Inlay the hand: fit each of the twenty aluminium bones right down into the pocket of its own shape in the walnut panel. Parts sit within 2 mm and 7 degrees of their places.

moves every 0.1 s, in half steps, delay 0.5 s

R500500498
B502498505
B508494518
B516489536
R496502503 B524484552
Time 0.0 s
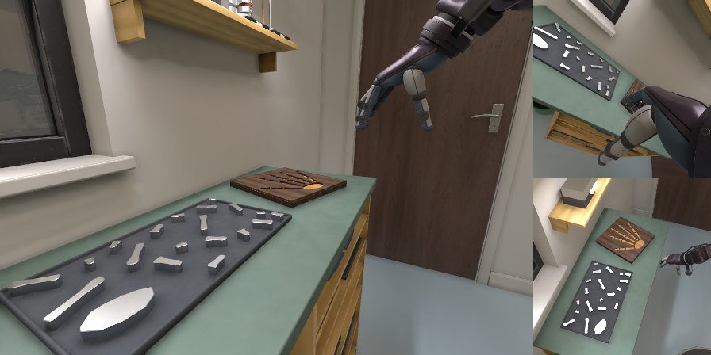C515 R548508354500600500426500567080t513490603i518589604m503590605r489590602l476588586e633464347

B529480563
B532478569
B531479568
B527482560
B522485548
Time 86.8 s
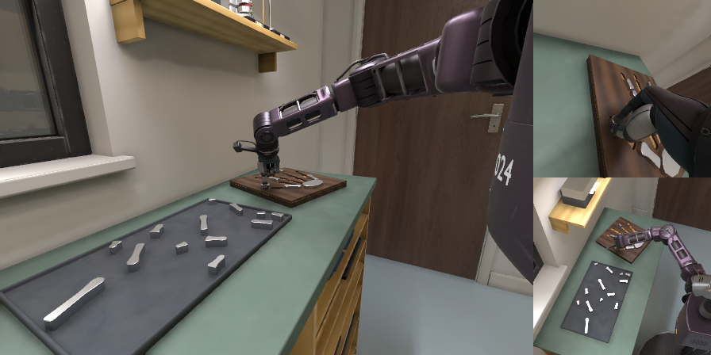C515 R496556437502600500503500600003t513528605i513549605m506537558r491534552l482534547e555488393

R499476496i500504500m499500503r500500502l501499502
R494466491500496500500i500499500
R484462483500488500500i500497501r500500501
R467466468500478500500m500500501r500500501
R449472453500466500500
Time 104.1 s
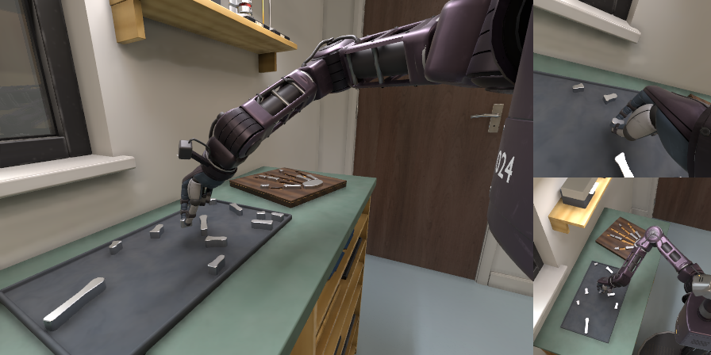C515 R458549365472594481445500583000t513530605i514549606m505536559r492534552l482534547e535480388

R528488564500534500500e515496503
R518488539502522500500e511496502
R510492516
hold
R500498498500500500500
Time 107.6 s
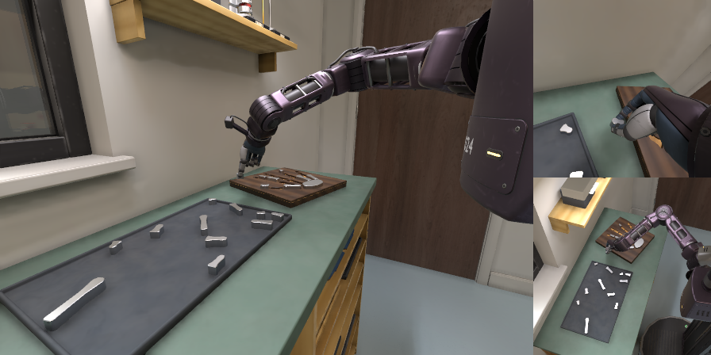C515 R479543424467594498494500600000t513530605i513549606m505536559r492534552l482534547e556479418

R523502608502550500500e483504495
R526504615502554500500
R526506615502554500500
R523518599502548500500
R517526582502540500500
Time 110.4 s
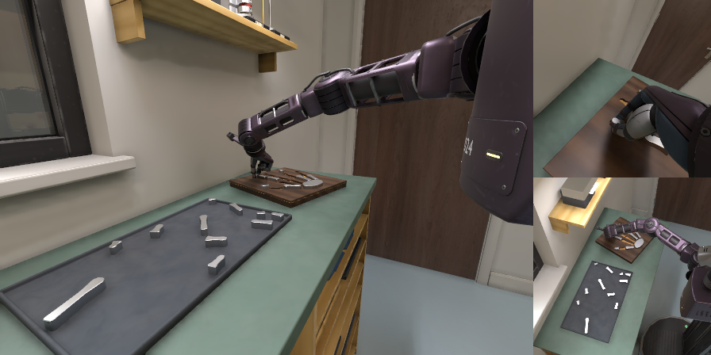C515 R488556469477594524564497577000t513530605i513549606m505536559r492534552l482534547e540492412

Rt500498500i500502500m500500501
Rt500495500i500504500m500500501
R502498498t500489500i499511499r500500501l500500501
R502496498t500485500i499512499m500500502r500500502
R502486498t499485499i499508499
R499476496t500492500i500502500l500500501e498484502
R498464490t500501500i500499500m500500501r500500501l500500501e501474504
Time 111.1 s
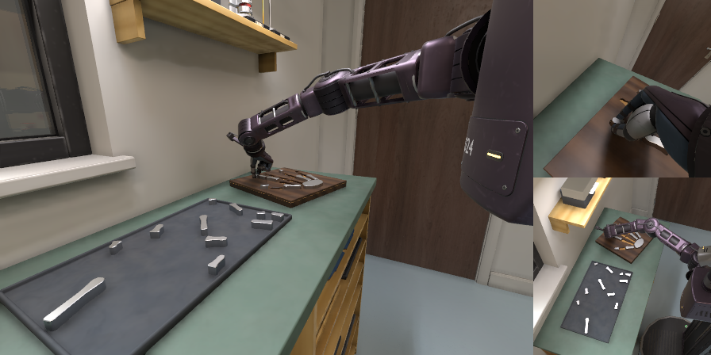C515 R487556469477594524564497577001t513530605i513550607m505537559r492534552l482534547e540492412

R492460479498498498500r500500501
R486466460495492495500t500505500m500500501
R475476440494488491500l500499501
R468484417492484489500e488474492
R463492400489480488500e477468486
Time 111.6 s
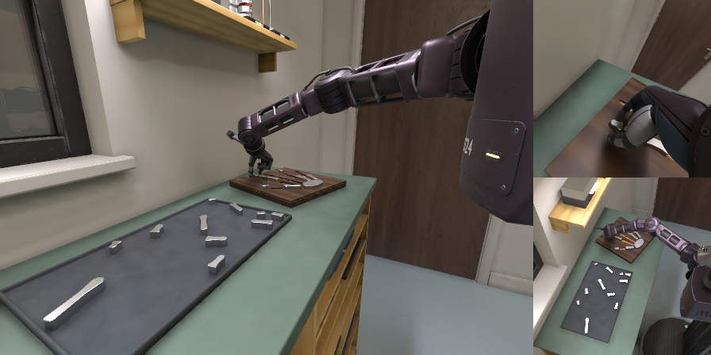C515 R487554469477594524564497577022t513514604i512561605m505536561r492534554l482534548e540490412

R462496389489478486500e469464480
R466498387491478486500e464464475
R469498384491478486500e459458468
R473498381491478486500e455458462
R476498378491480486500e454460457
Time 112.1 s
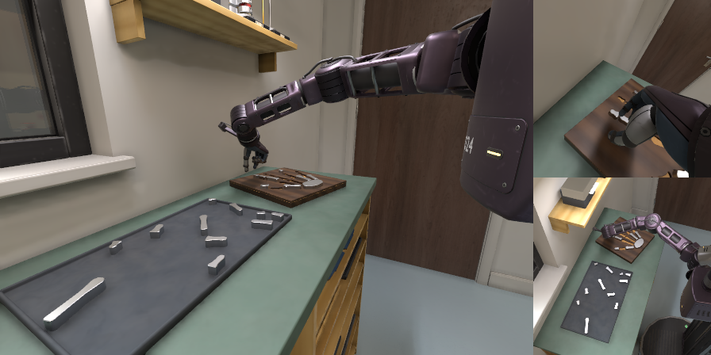C515 R483548457480596518558497581017t513519604i513560606m505536562r492533555l482533550e540484412

R480498377490480484500e451470453
R482496375492478483500e452468447
R485498370492478483500e451470441
R488498366493478485500e449472433
R492500365495478485500e449474425
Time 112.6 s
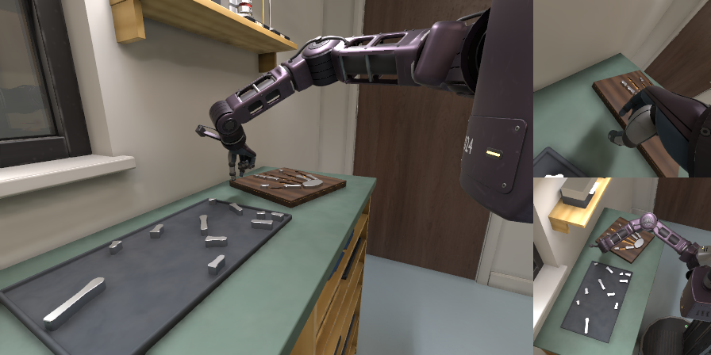C515 R475547429489599507541498591017t513519604i513560606m505536562r492533555l482533550e530474405

R496512362495478485500e447480411
R498526365497480484500e449500413
R501534379497482486500e456518425
R504532401498484488500e465526442
R504526430496490493500
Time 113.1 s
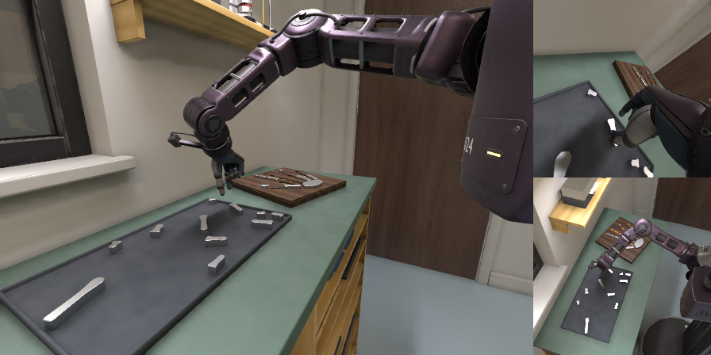C515 R471547397502600500524499597017t513519604i513560606m505536562r492533555l482533550e518466391

R503518456497494495500
R502508479
hold
hold
hold
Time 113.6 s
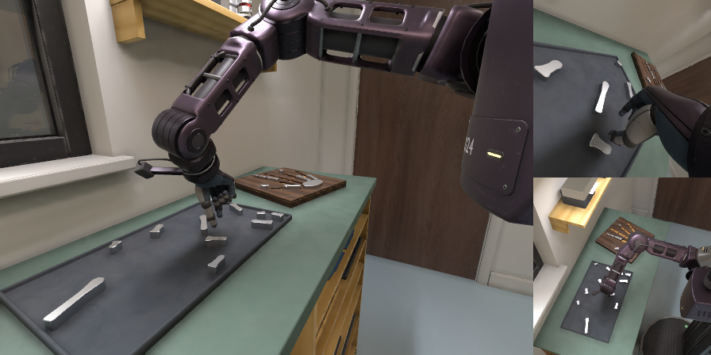C515 R471553366515599500507499600017t513519604i513560606m505536562r492533555l482533550e507466371

hold
R502510500t500504500i500494500
R502520500
R502522498t500504500i500494500
R502512498t500504500i501494500
R502504498t500504500i501494500
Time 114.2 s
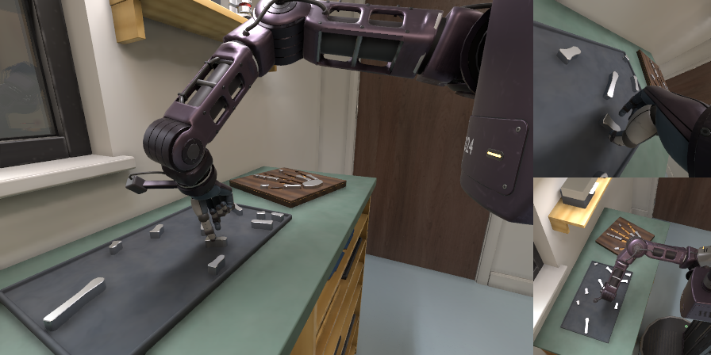C515 R472556361517598499504501600017t513519604i513560606m505536562r492533555l482533550e505469368

Ri501494500
Rt499504500i500494500
Rt499504500i500494500
Rt500501500i500497499
Rt501503499i501495498m500500498r500500499l500500499
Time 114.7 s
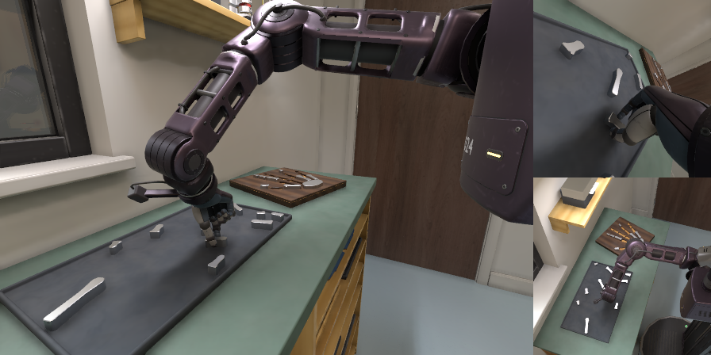C515 R472559361517599499504501600008t513524604i513553606m505536562r492533555l482533550e504471368

R502490498r500500498l501501498
R502478500t501507498i501494498m500500497
R502466510502496500500i501494499r500500498l500501498
R503460524502490500500
R507460552500480500500
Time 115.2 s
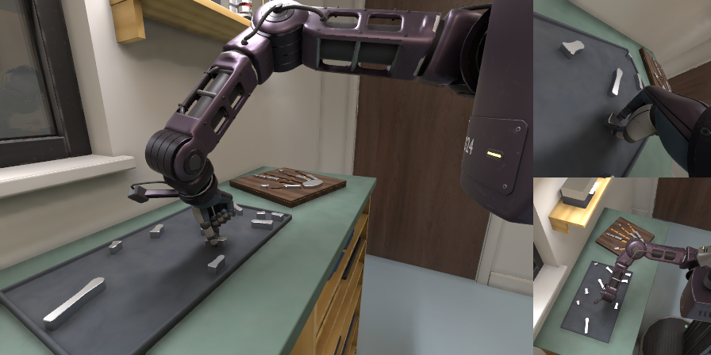C515 R472559361517599499504501600004t512526605i513548606m505536562r492533555l482533550e504471368

R510462578500472500500e540452555
R516464607500462500500t500506499m500500499r500501499e556450572
R522468622500454500500e571454585
R529476629500448500500e586470600
R533486626500448500500e598494608
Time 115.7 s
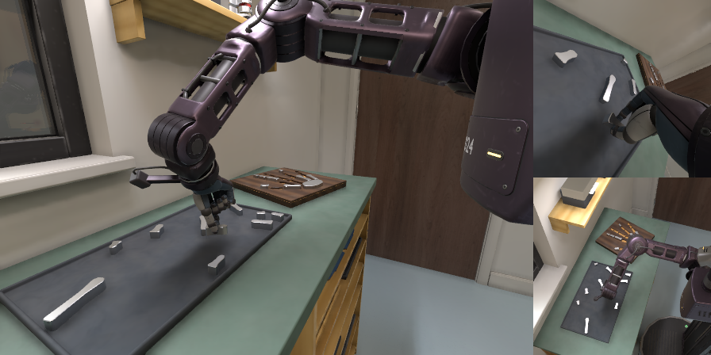C515 R472553364517598500499500600003t513526604i514548606m505536559r492533553l482534547e506467370

R535494619500448502500e612518613
R541498616500448502500e628540612
R544498611502450500500e642554601
R550498610502450500500e648566583
R553498605502448502500e650568563
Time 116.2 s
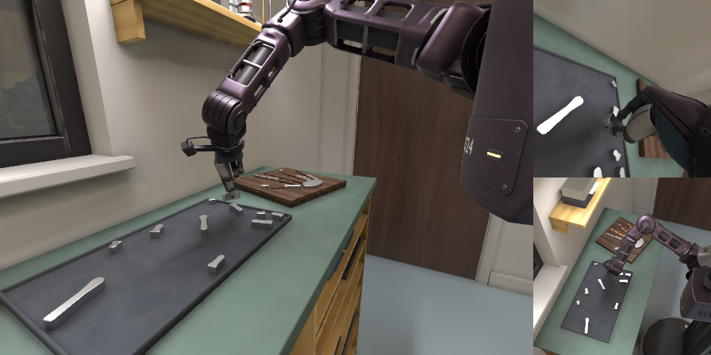C515 R476546393516598506463501593003t512526605i514548606m505536558r492534552l482534547e521457389

R558498600500448502500e642568542
R562498599500448500500e634568525
R567500594500448500500e617562510
R570500592502448500500e598554502
R573500587502448500500e578540494
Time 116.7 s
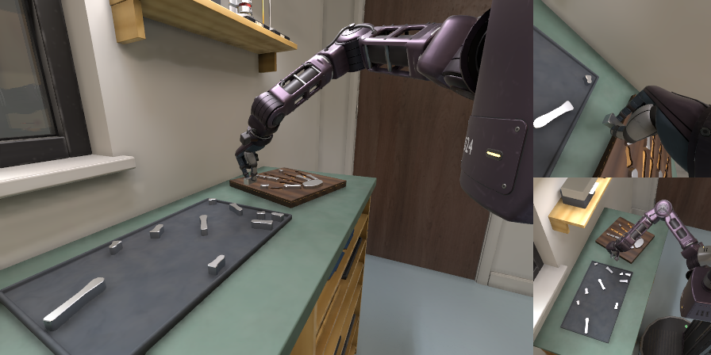C515 R485545419513599511430501571003t512526605i514548606m505536558r492534552l482534547e552466415

R579498584502448500500
R582498577502446500500
R585502572502446500500
R585508564500448500500
R577518555500454502500
